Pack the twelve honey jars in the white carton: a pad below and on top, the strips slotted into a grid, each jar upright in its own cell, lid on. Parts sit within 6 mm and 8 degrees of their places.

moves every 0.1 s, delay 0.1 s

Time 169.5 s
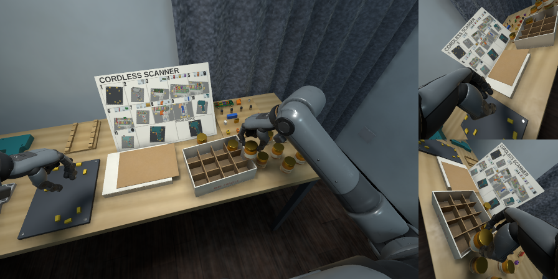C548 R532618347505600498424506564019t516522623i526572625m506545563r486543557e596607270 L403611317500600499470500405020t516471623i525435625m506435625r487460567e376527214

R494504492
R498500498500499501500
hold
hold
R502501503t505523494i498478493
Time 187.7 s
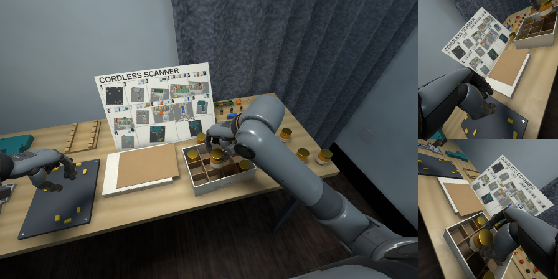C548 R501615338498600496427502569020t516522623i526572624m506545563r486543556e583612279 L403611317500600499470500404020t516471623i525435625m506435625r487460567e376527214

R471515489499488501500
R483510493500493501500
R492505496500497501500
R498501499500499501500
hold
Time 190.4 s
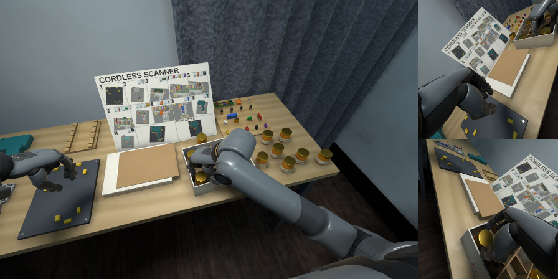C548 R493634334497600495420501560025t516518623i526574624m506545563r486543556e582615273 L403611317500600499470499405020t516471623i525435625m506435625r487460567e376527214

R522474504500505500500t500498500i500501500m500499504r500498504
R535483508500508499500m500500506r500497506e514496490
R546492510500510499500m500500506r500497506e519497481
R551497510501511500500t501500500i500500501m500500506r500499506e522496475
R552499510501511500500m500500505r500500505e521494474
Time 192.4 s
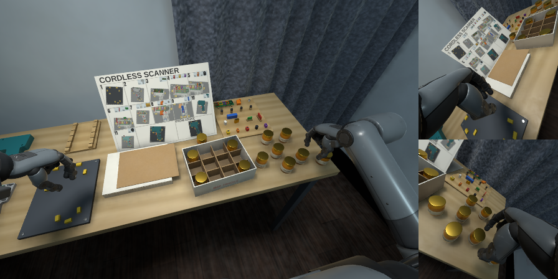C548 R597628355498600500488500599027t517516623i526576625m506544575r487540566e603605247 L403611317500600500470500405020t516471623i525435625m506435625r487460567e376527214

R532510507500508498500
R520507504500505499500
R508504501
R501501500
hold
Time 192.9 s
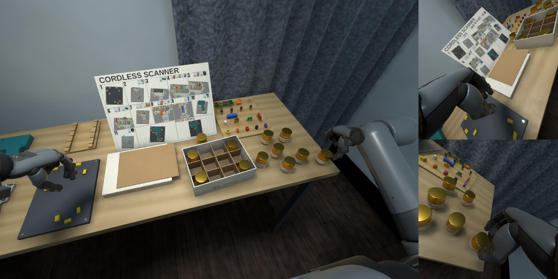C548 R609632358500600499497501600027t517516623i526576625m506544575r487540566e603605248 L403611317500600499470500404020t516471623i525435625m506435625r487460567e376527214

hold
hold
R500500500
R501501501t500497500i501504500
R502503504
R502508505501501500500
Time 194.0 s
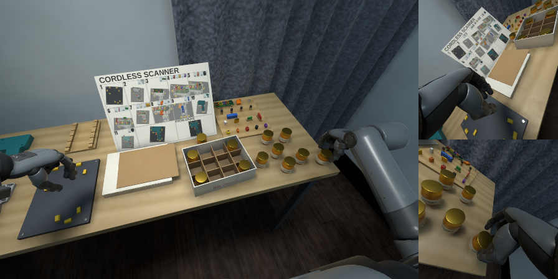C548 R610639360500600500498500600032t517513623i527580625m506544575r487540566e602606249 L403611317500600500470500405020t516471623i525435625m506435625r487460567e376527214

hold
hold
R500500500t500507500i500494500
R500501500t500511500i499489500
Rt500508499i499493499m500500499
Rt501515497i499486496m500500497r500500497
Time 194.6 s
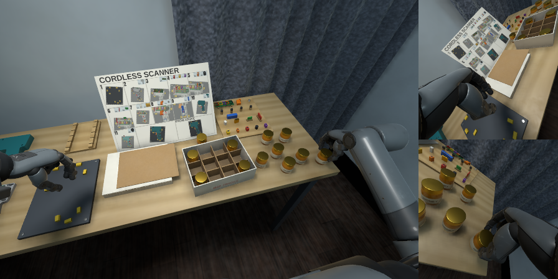C548 R610640360500600500498500600022t517519624i526573625m506544575r487540566e602606249 L403611317500600500470500405020t516471623i525435625m506435625r487460567e376527214

Rt502524494i498479493
R500498500i498478493m500500497r500500497
R500492500t504527493i498475492m500500497r500500497
R500483500t505528492i498473491m500500497r500500497
R497469500500498500500m500500497r500500497
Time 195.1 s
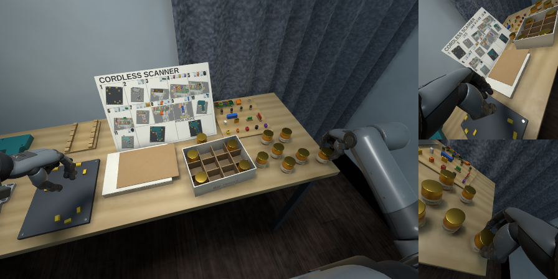C548 R610636360500600500498500600019t514522623i526571624m506544570r487540562e603606249 L403611317500600499470500405020t516471623i525435625m506435625r487460567e376527214

R491459500500496500500t506530491i497471490m500500497r500500497
R479460500500494500500m500500497
R466467500500492500500t507529491i498472490m500500497r500501498
R456477500500490500500t507527492i498474491m500500497r500501498
R449486500499490501500t507525493i498476492m500501498
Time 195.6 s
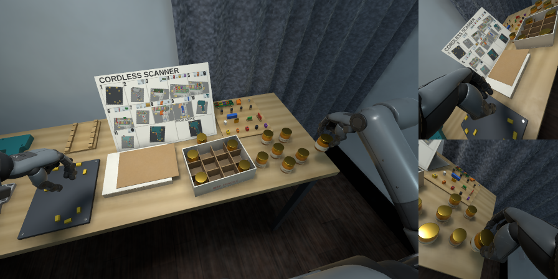C548 R596618360501600501485499599019t514522623i526571625m506544565r487541558e606602254 L403611317500600499470500404020t516471623i525435625m506435625r487460567e376527214

R447491500499490501500t507524494i498477493m500501498r500501499
R446495499500490500500t506523494i498478493
R446497499500490500500r500501499
R446498499500489501500t505523494i498479494
R446500500500489501500t505522494
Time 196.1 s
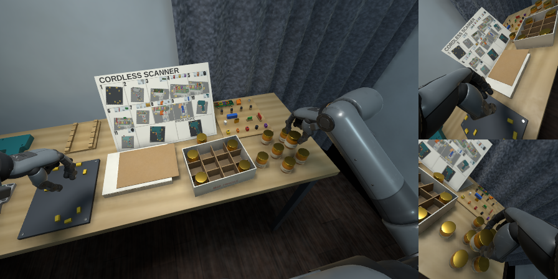C548 R567616360500600500466500594020t516522623i526572625m506545563r486542556e604603261 L403611317500600499470500404020t516471623i525435625m506435625r487460567e376527214

R445502499500490500500
R446503499500490500500
R446504499500490501500t504523494i498477493
R448506500500490501500e482507521
R453508499500491500500
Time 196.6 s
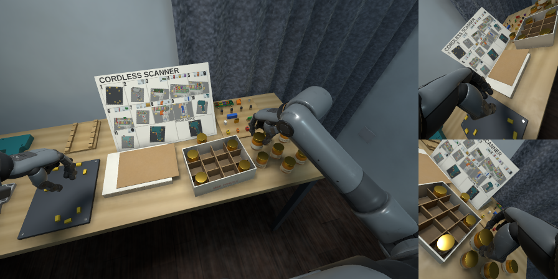C548 R537618360500600500449500586020t516522623i526572625m506545563r486542556e597605273 L403611317500600500470500404020t516471623i525435625m506435625r487460567e376527214

R466507499500493500500
R479506500500495501500
R491503500
hold
hold
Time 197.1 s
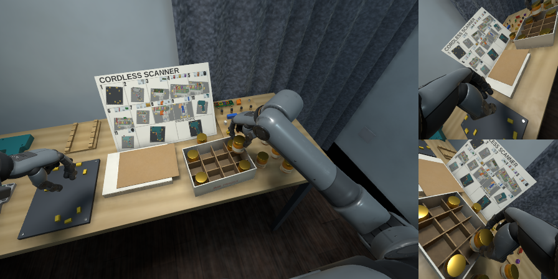C548 R526621360500600500442500582020t516522623i526572625m506545563r486542556e593607277 L403611317500600499470500405020t516471623i525435625m506435625r487460567e376527214

hold
R501504499
R502511498
R502519498
R501526499
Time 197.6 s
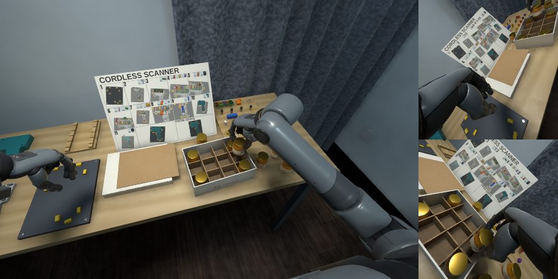C548 R527625359500600500443500582020t516522623i526572625m506545563r486542556e593608274 L403611317500600499470500405020t516471623i525435625m506435625r487460567e376527214

R500529500
R500528500
R500520499
R500510499
R500505500
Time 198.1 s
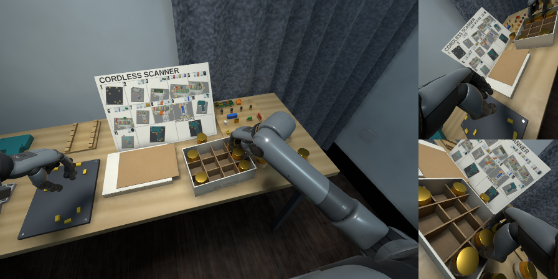C548 R527636360499600500443499582020t516522623i526571625m506545563r486542556e592610270 L403611317500600500470500405020t516471623i525435625m506435625r487460567e376527214

R500505500t506523494i498478493
R500505500499500499500
hold
Rt505526493i498477493
R501505499t503516497i499486497
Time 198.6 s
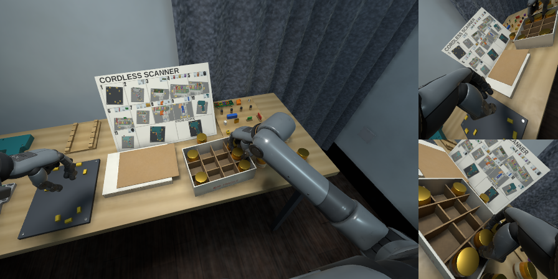C548 R527637360499600501443499582020t518521624i526571624m506545563r486542556e592610270 L403611317500600500470500404020t516471623i525435625m506435625r487460567e376527214

R501507500t500503500i500497500
R501508500t500499500i500501500
Rt500499500i500502500
R501505499t500499499i500503500
R501499499t500498500i500504501
R502488500t500494500i501507501m500499503r500499503
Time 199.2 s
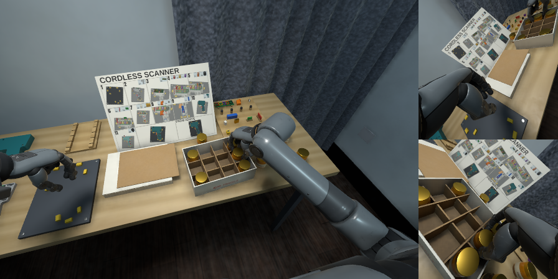C548 R527637360499600501443499582023t517519623i526572624m506545563r486542556e592610270 L403611317500600500470500405020t516471623i525435625m506435625r487460567e376527214

R504474503i501507501m500500506r500498506
R512467507500502500500t500497500m500500506r500498508
R525473513500505500500i500501500m500500506
R536482519500506500500t500501500i500498500m500500505r500500504
R544492523500507500500m500500505
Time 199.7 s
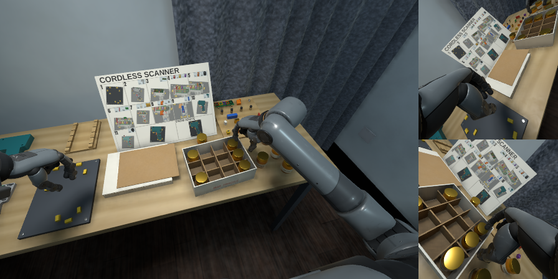C548 R535624364500600500446500584031t517514623i526579625m506544571r487540564e596606274 L403611317500600500470500405020t516471623i525435625m506435625r487460567e377527214

R547499525500508500500i500499500m500500503r500500502
R548503525500509500500
R548505525500509500500
R548509525500508499500
R547512524500508499500
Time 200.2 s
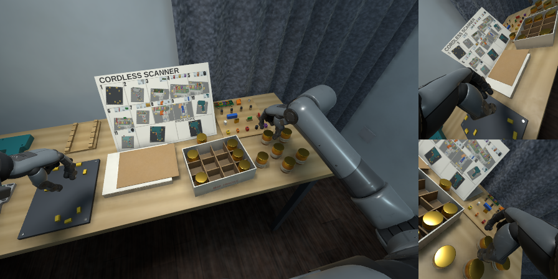C548 R561625377499600500460500592029t517515623i526578625m506544575r487540567e600602275 L403611317500600500470500405020t516471623i525435625m506435625r487460567e376527214

R544514523500508499500
R537514519501507500500
R526511513501505500500
R515507507501503499500
R506503503
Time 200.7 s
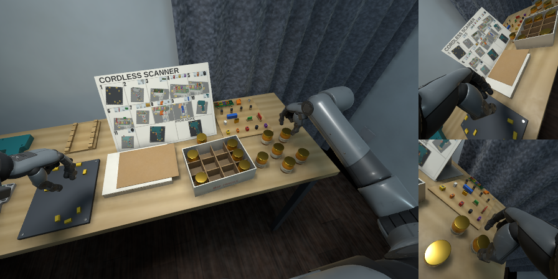C548 R580632387499600499471500596029t517515623i526578625m506544575r487540567e600600278 L403611317500600500470500404020t516471623i525435625m506435625r487460567e376527214

hold
R500500500500500500500
hold
hold
R499502501t499498500i500502500
R499506503
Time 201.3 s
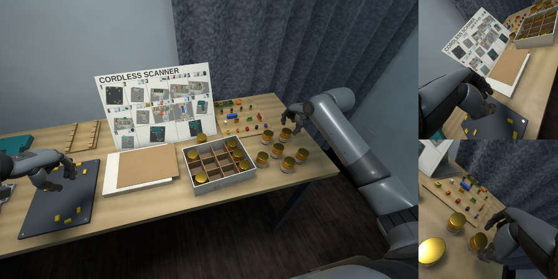C548 R581633388500600500472500596030t517515623i526578625m506544575r487540567e599600278 L403611317500600500470500405020t516471623i525435625m506435625r487460567e376527214

R499512504t500498500i500502500
R499516504
R500514502
R500509500
R500505499
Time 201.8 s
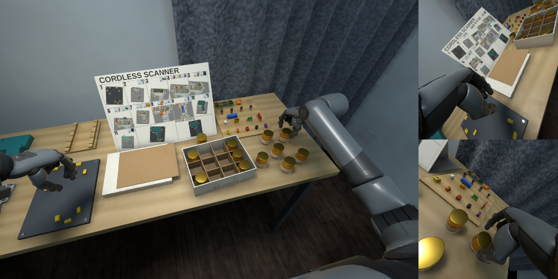C548 R581639389500600500472500596032t517513623i527580625m506544575r487540567e598601279 L403611317500600499470500405020t516471623i525435625m506435625r487460567e376527214

hold
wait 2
Rt500506500i500494500
R500501500t500511500i499489500
Rt500505500i500496500
Rt501512498i499490498m500500498r500500498
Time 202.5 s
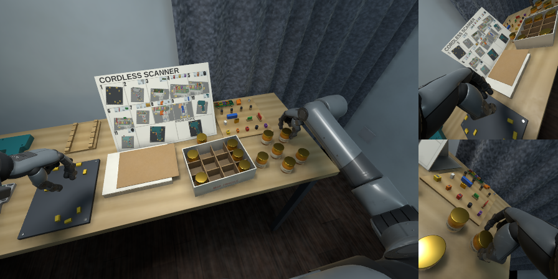C548 R581640389500600500472500596023t517519624i526573625m506544575r487540567e597602279 L403611317500600500470500405020t516471623i525435625m506435625r487460567e376527214

Rt502521495i499481494m500500497r500500497
R500498501t503528492i498474491m500500497
R500491500m500500497r500500497
R500481500t505530491i498470489m500500497r500500497
R496467499500497500500m500500497r500500497
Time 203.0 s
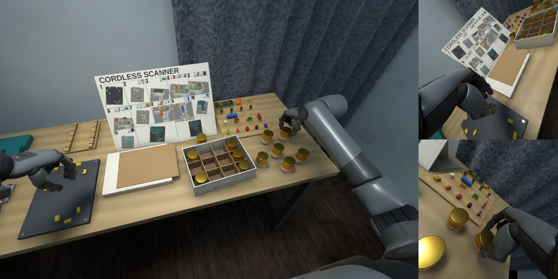C548 R580637389500600500472500596019t514522623i526572624m506544571r487540563e598601279 L403611317500600499470500405020t516471623i525435625m506435625r487460567e376527214

R490457497500493500500m500500497r500500497
R477459493500488500500t508529491i498473490m500500497r500500497
R464467490500484500500t508527492i498474491m500500497
R455478487499482500500t508525493i498476492m500500497r500501498
R450487486499481500500t507524494i498477493m500500497
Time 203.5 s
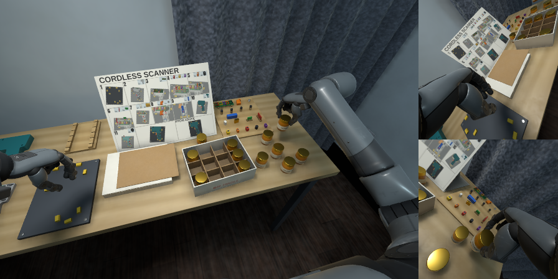C548 R568618386501600500453500588019t514522623i526571624m506544566r487540558e600596283 L403611317500600499470500405020t516471623i525435625m506435625r487460567e376527214

R447492485500481501500t507524494m500501498r500501499
R446496484500481501500t506523494i498478493r500501499
R446498484499481500500r500501499
R446500485499481500500
R446502485500481501500t506522494
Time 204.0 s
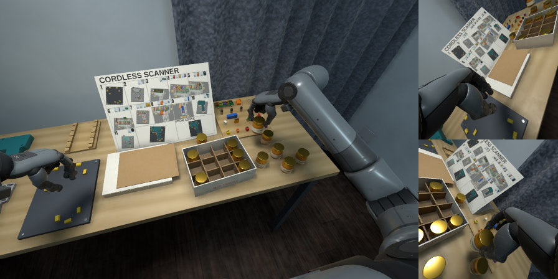C548 R539615378501600500425501566020t515522623i526571625m506545563r487542557e594597289 L403611317500600499470500405020t516471623i525435625m506435625r487460567e376527214

R447504485500481501500t506523494r500501500
R449506485500482501500
R454507486500484500500i498477493
R466507489499488500500
R479506494499492501500
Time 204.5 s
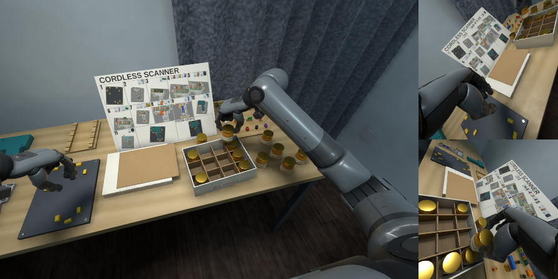C548 R514618370501600500408500539020t516522623i526571625m506545563r486543557e586598295 L403611317500600499470500404020t516471623i525435625m506435625r487460567e376527214

R490504497500496501500
hold
hold
R501499500
R501500500
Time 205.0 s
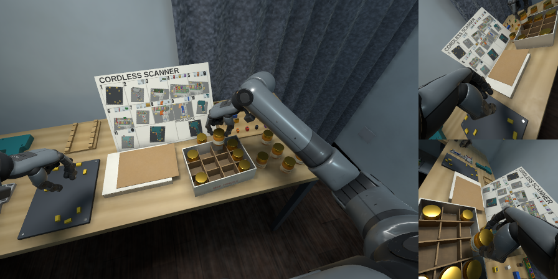C548 R508620369500600500405500532020t516522623i526572625m506545563r486543557e583599297 L403611317500600500470500405020t516471623i525435625m506435625r487460567e376527214

R501505499
R501511498
R500519498e498508493
R500526498500499500500e497510491
R500530499
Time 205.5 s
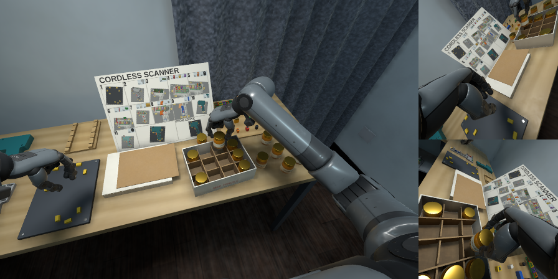C548 R508625368500600500405500532020t516522623i526572625m506545563r486543557e583600295 L403611317500600500470500405020t516471623i525435625m506435625r487460567e376527214

R501529500
R500520499
R500510499
R501505499
hold
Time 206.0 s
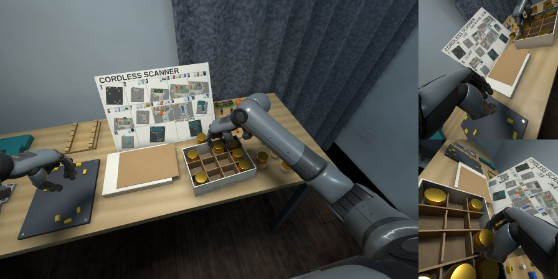C548 R508637368499600500405499532020t516521623i526571625m506545563r486543557e582604292 L403611317500600500470500405020t516471623i525435625m506435625r487460567e376527214

hold
R500507500t504518496i499483495
R501508500t501506499i499494499
Rt501500500i500501500
R501507500t500499500i500502501
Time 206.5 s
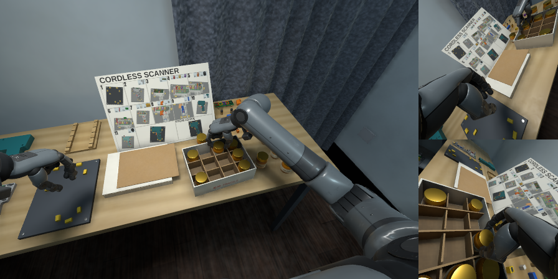C548 R508637368499600500405498531022t516520623i526571624m506545563r486543557e582604292 L403611317500600500470500404020t516471623i525435625m506435625r487460567e376527215

R501502500t500499500i500503501
R502495500t500499500i500504501
R503481500500501499500t501496500i501507500m500500502r500499501
R507469500500503499500m500499505r500499505
R519470497500507500500t501497500i500502500m500500506
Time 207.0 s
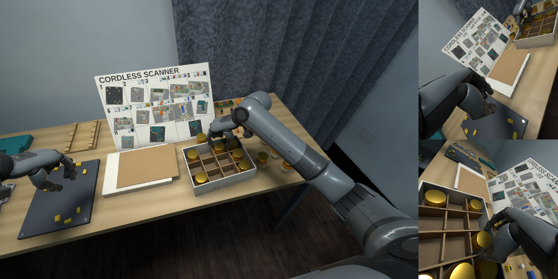C548 R509631368500600500405500533028t516516623i526577625m506545565r486543557e584602292 L403611317500600499470499405020t516471623i525435625m506435625r487460567e376527214

R532477496500511500500m500500506r500499505
R543488496500515500500m500500506r500499505
R550495495500517500500r500499504
R552499494500517500500m500499503r500499503
R552501495500517500500e519502469
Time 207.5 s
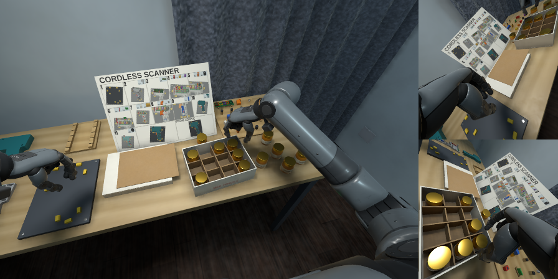C548 R530623365500600500417500555030t517514623i526577625m506544573r487541565e597601280 L403611317500600499470500405020t516471623i525435625m506435625r487460567e376527214

R552503495499518500500e515503469
R551504495499518500500
R551506495500518499500
R552507495500517499500
R551509494500517500500
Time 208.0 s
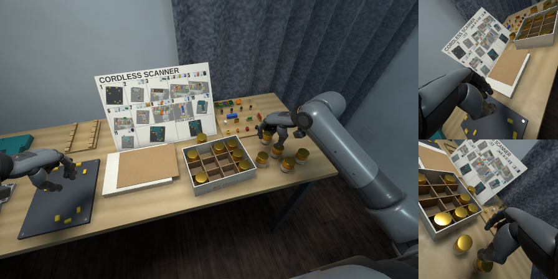C548 R559625363500600500440500580029t517514623i526577625m506544574r487540566e604602263 L403611317500600500470500405020t516471623i525435625m506435625r487460567e376527214

R550511494500518499500
R548512495500517499500
R543512496500515500500
R532510497500511500500
R520507498500507499500
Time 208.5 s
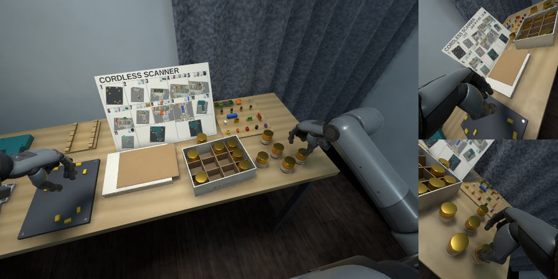C548 R585631360499600500467500595029t517514623i526577625m506544575r487540566e605603251 L403611317500600500470500405020t516471623i525435625m506435625r487460567e376527214

R508504499500504499500
R502501500
hold
hold
R500503502t500498500i500503500
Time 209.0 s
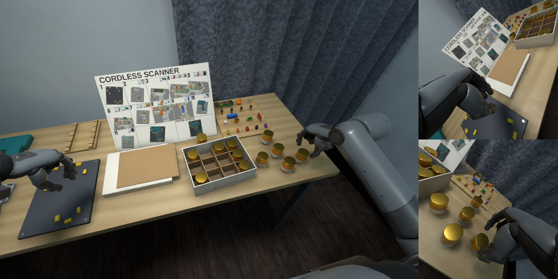C548 R588632360500600500472500596029t517514623i526577625m506544575r487540566e605603250 L403611317500600500470500405020t516471623i525435625m506435625r487460567e376527214

R501506504
R502511505i500502500
R501515504
R501513502
R500509501
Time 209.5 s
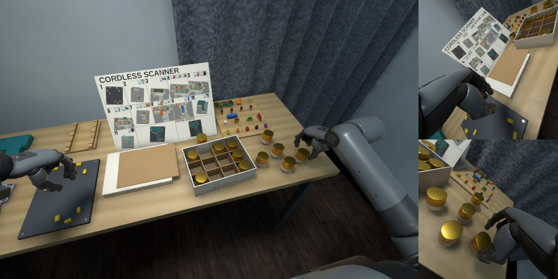C548 R589638362500600500472500596032t517513623i527580625m506544575r487540566e604604251 L403611317500600499470500405020t516471623i525435625m506435625r487460567e376527214

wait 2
R500500500
hold
Rt500503500i500497500
Rt500509500i499492500
R500501500t500502500i500497500
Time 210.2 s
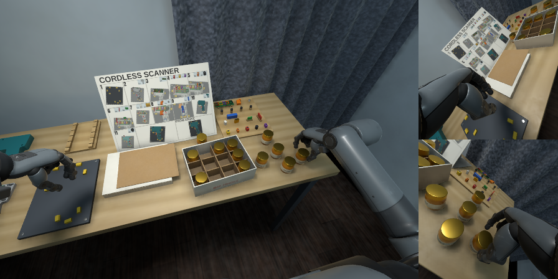C548 R589639362500600500472500596030t517514623i526578625m506544575r487540566e604604251 L403611317500600500470500405020t516471623i525435625m506435625r487460567e376527214

Rt501508499i500493499m500500499r500500499
Rt501517497i499485496m500500497r500500497
Rt503530492i498472491
R500498500t503530492i498473491m500500497r500500497
R500491500t505530491i498472490m500500497r500500497
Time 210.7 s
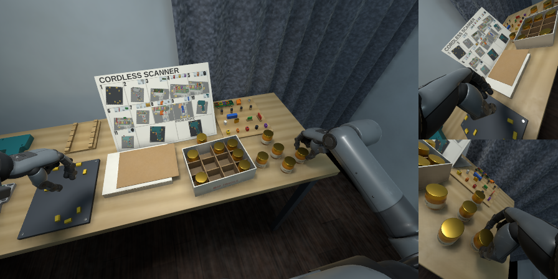C548 R589640362500600500472500596019t515522623i526571624m506544572r487540563e604604251 L403611317500600499470500405020t516471623i525435625m506435625r487460567e376527214

R499481500500499500500i498472490m500500497
R496467499500496500500m500500497r500500497
R491457497500493500500m500500497
R478460494500488500500m500500497r500501497
R465468491499484500500t507528492i498473491m500500497
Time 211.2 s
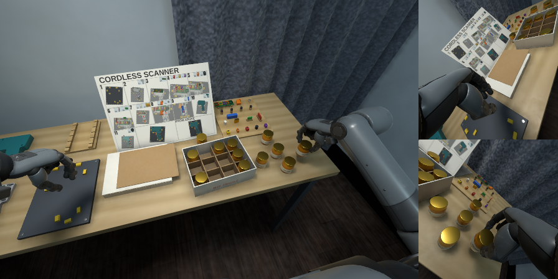C548 R586624361500600500464500593019t514522623i526571624m506544567r487540559e608600254 L403611317500600499470500405020t516471623i525435625m506435625r487460567e376527214

R455477488499482500500
R449486486500481501500t508526493i498475492m500501498r500501499e498501510
R447493486500481501500t507525493e495503511
R446496486500481500500t507524493i498476492r500501499
R446498486500481500500i498477493r500501499
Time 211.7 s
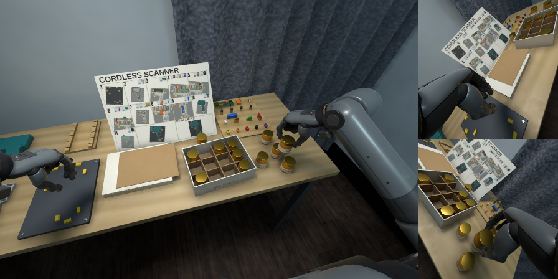C548 R560616354501600500435500576020t516522623i526571624m506545564r487542557e607599261 L403611317500600500470500405020t516471623i525435625m506435625r487460567e376527214

R446501485499481501500
R447502485499481501500
R447504485500482501500i498476492
R449506486500482501500
R453508487500483500500
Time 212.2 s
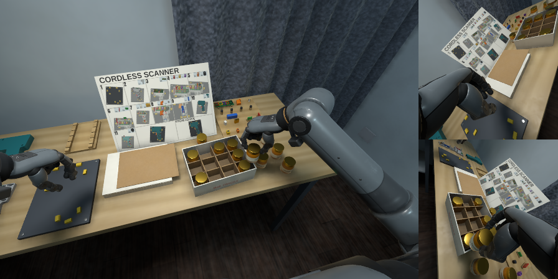C548 R530617346500600500412500548020t517522623i526572625m506545564r486543556e603600272 L403611317500600499470500404020t516471623i525435625m506435625r487460567e376527214

R466508491500488500500
R479506494500492501500
R491503497
R498501499
hold
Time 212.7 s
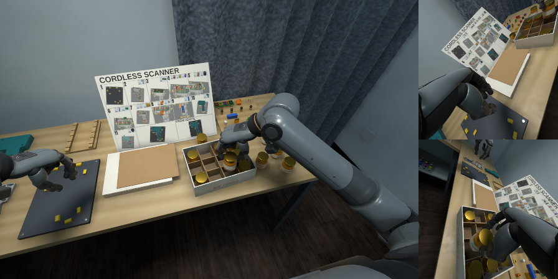C548 R517620342500600500405500532020t517522623i526572624m506545564r486543556e599601277 L403611317500600499470500405020t516471623i525435625m506435625r487460567e376527214

hold
R502505500
R504511499
R503519499
R502526499
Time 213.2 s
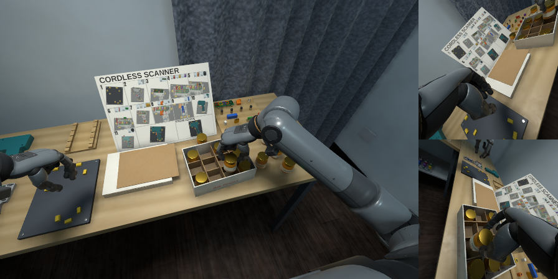C548 R517624342500600500405500532020t517522623i526572624m506545564r486543556e599602275 L403611317500600499470500405020t516471623i525435625m506435625r487460567e376527214

R501530499
R500528500e496508491
R500520500e496507494
R500511500
hold
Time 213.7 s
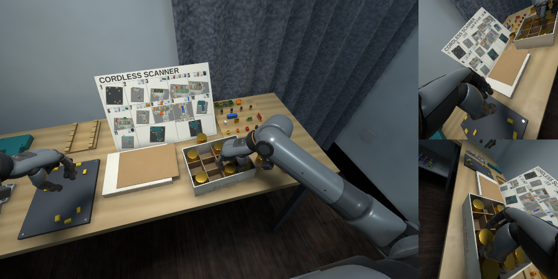C548 R517636342499600500405499532020t517521623i526571624m506545564r486543556e598605271 L403611317500600500470500405020t516471623i525435625m506435625r487460567e376527214

Rt505527492i498475492
Rt505528492i498474492
hold
R501506499t504522495i498480495
R501507499t502507499i500493499
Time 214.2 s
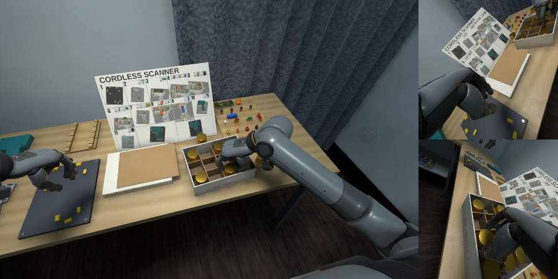C548 R517636342499600500405499532020t516521623i526571624m506545564r486543556e598605271 L403611317500600500470500405020t516471623i525435625m506435625r487460567e376527214

R501508500t500499500i500501500
hold
R502507500t500499500i500503500
R502501500t501498500
R502493500t501494500i501506501m500500502r500499502
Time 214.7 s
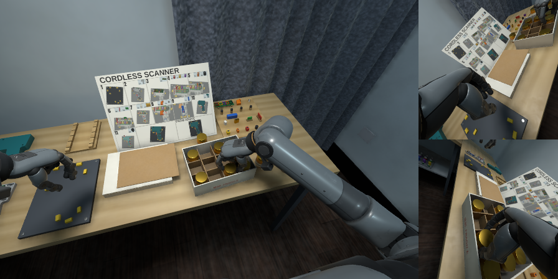C548 R517636342499600500405499532023t516519623i526572624m506545564r486543556e598605271 L403611317500600500470500405020t516471623i525435625m506435625r487460567e376527214

R503479503500501499500t501494500i500507501m500499505r500499505
R507467507500503499500t500497500i500504500m500500506r500499505
R516470516500508500500i500501500m500500506r500499505
R526479526500512500500t500501500i500499500m500500506r500499505
R534490535500515500500r500499505
